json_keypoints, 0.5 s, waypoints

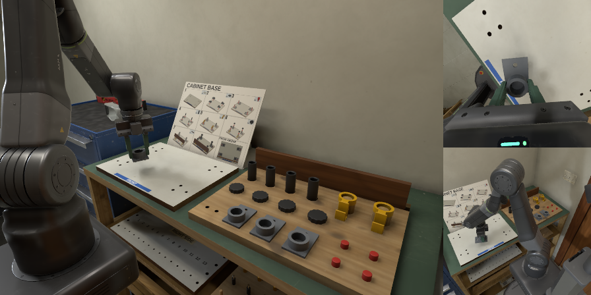R 397 190 96, 0 0 -100, 92 -40 0, 43. Base. Camera -50 -575 443, 69 61 -37, 65 -76 -4
{"arm": {"points": [396.2, 190.9, 216.3, 367.7, 202.7, 96.2, 425.3, 178.0, 96.4]}, "base": [0.0, 0.0, 0.000]}

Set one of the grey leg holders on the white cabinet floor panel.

{"arm": {"points": [401.4, 318.3, 223.4, 374.9, 318.2, 103.4, 427.7, 318.7, 103.4]}, "base": [-0.1, 0.3, 0.000]}
